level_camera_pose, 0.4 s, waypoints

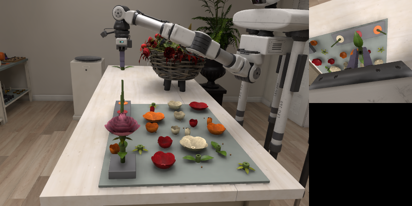R -144 203 1111, 0 100 0, -9 0 100, 15. Base. Camera 1381, 1 33 94, 100 -4 0
R464551528500600500491500600015 B500500500

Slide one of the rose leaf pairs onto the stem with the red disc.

R462554530500600500490500599015
